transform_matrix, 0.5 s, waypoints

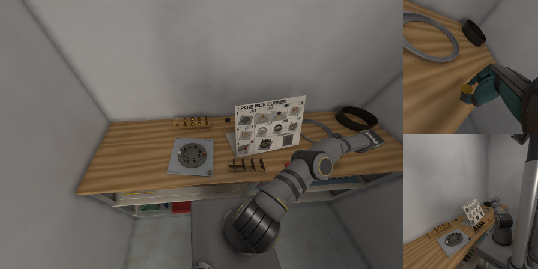R 345 -608 94, 2 0 -100, 38 -92 0, 11, tips 12 22 104, 13 53 105, 6 37 53. Base. Camera 17 151 694, 65 -5 -76, -7 -100 0
matrix: 0.925 0.380 0.017 0.345 0.380 -0.925 0.003 -0.608 0.017 0.004 -1.000 0.094; gripper: 0.011; thumb: 0.012 0.022 0.104; index: 0.013 0.053 0.105; middle: 0.006 0.037 0.053
base: 0.000 0.000 0.000

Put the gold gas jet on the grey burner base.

matrix: 0.877 -0.269 0.399 0.352 -0.241 -0.963 -0.120 -0.599 0.416 0.009 -0.909 0.090; gripper: 0.000; thumb: 0.014 0.038 0.099; index: 0.016 0.037 0.099; middle: 0.006 0.037 0.054
